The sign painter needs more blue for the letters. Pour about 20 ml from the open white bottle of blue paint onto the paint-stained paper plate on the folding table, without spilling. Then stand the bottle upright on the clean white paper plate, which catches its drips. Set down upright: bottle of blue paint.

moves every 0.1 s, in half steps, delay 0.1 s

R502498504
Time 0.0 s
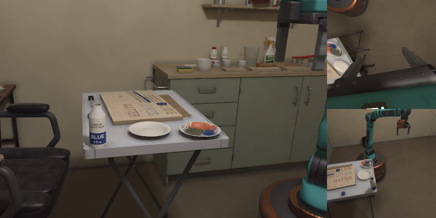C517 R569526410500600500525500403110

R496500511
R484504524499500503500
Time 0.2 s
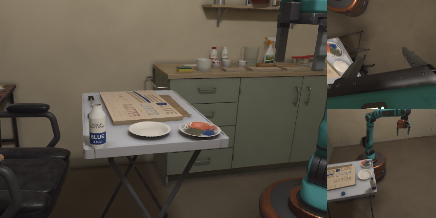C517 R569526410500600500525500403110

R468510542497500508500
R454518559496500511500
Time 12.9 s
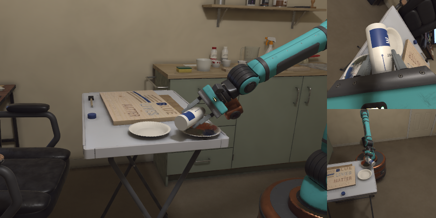C517 R523590502422563493440430538052

hold
hold
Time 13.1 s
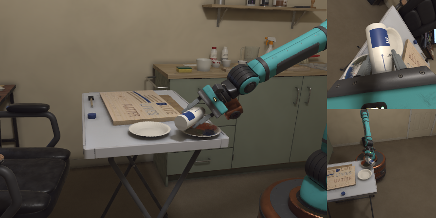C517 R523590502422563493440430538052

hold
hold
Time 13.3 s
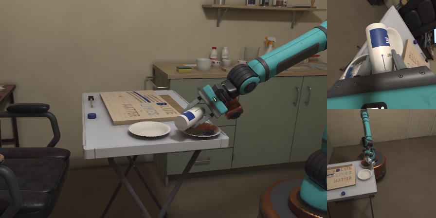C517 R523590502422563493440430538052

hold
hold
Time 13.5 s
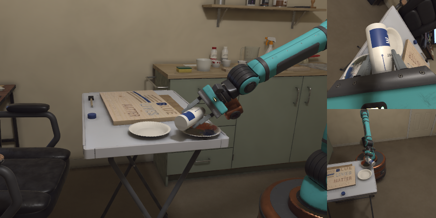C517 R523590502422563493440430538052

R502496499499500503500
R502490499495500504500
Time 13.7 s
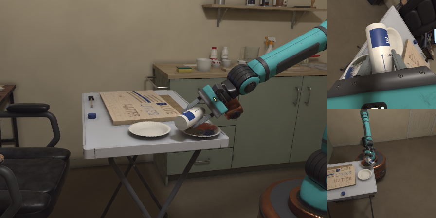C517 R523590502422563493440430538052

R503484501491500508500
R503486501
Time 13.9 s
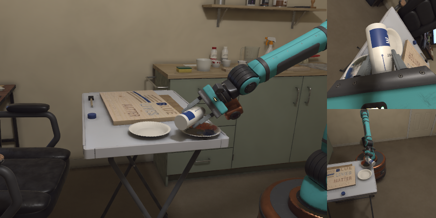C517 R522589502421561492441429539052

hold
hold
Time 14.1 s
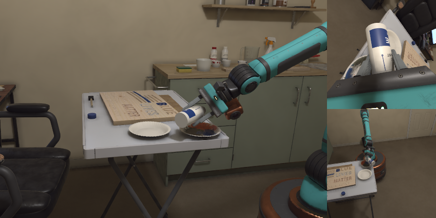C517 R523588502420559490443429541052

hold
R503496501
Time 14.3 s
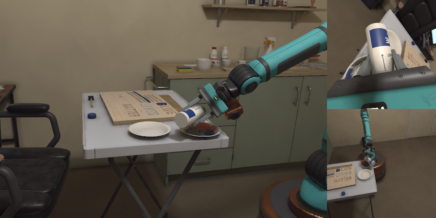C517 R523588502420559490442429541052

hold
hold
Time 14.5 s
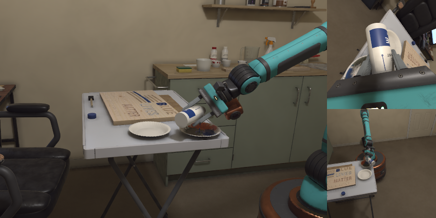C517 R523588502420559490442429541052

hold
hold
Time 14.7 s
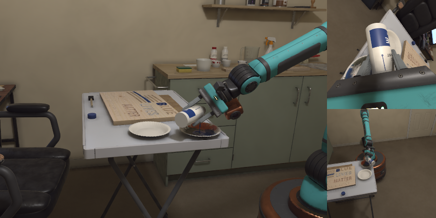C517 R523588502420559490442429541052

hold
hold
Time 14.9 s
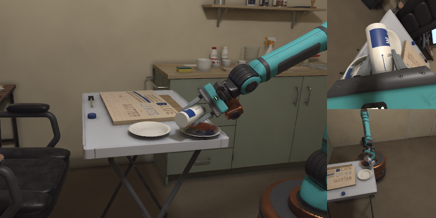C517 R523588502420559490442429541052

hold
hold
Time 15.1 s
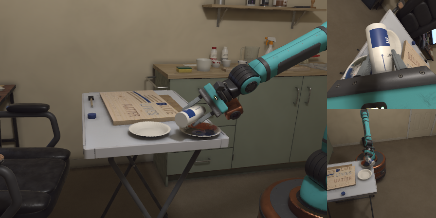C517 R523588502420559490442429541052

hold
hold
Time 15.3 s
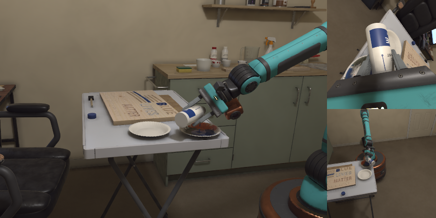C517 R523588502420559490442429541052

hold
hold
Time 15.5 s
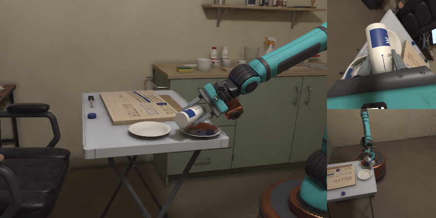C517 R523588502420559490442429541052

hold
hold
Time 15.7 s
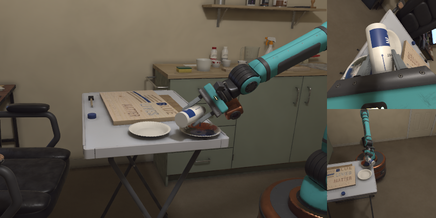C517 R523588502420559490442429541052

hold
hold
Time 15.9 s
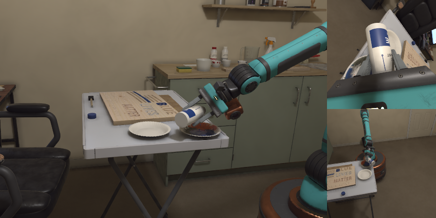C517 R523588502420559490442429541052

hold
hold
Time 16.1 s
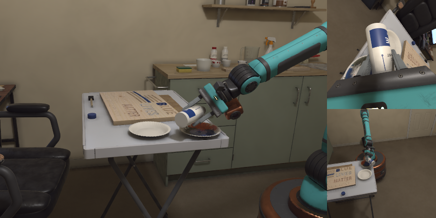C517 R523588502420559490442429541052

hold
hold
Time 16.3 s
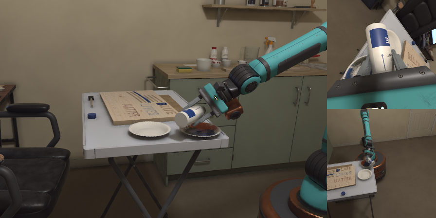C517 R523588502420559490442429541052

hold
hold
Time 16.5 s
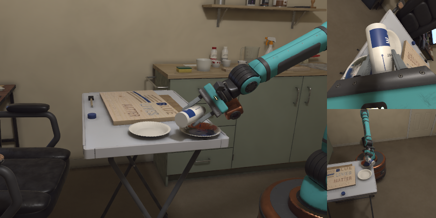C517 R523588502420559490442429541052

hold
hold
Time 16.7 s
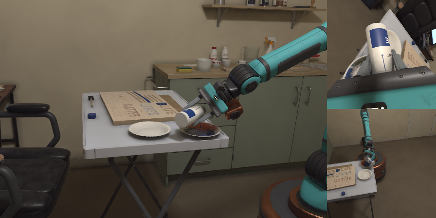C517 R523588502420559490442429541052

hold
hold
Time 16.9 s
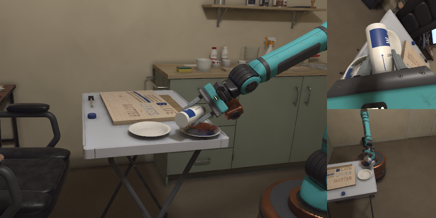C517 R523588502420559490442429541052

hold
hold
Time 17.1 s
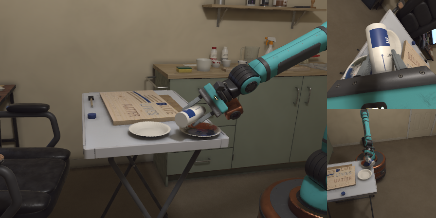C517 R523588502420559490442429541052

hold
hold
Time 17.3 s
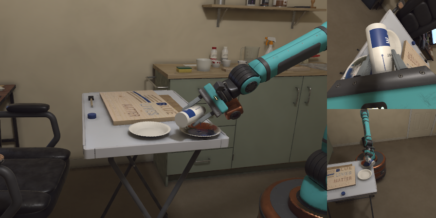C517 R523588502420559490442429541052

hold
R502504499507500495500
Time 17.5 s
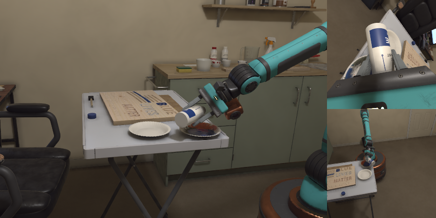C517 R523588502420559490442429541052

R503510501515500489500
R504512500525496483500
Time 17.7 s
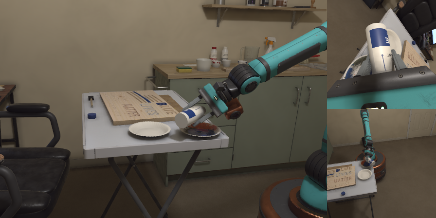C517 R523588502421561492441429539052

R506506499530492478504
R510494498532486478500
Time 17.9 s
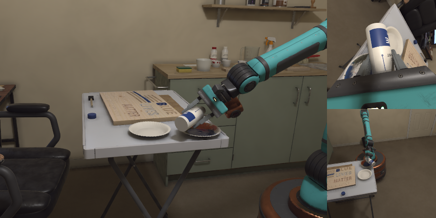C517 R523590502425566496436430532052

R514486496531480480500
R517478495530476483500
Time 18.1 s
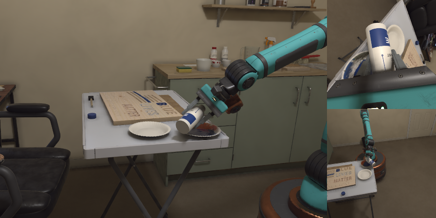C517 R524589502430572500430432521052

R518476497528474484500
R518474497529472486500
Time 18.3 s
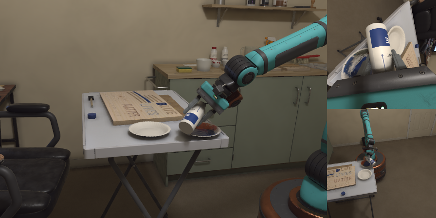C517 R525588501434575502425434509052

R519474498528470488500
R520474500528470490500
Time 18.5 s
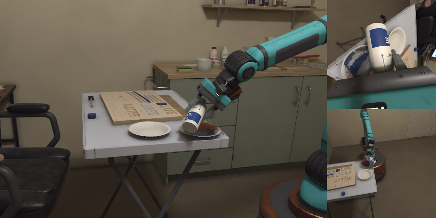C517 R527586501438578503422438496052

R520476502529470492500
R519476503529468492500
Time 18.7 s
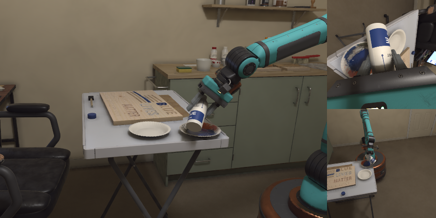C517 R529584501440580504421441482052

R517478504528468494500
R513480505527468497500
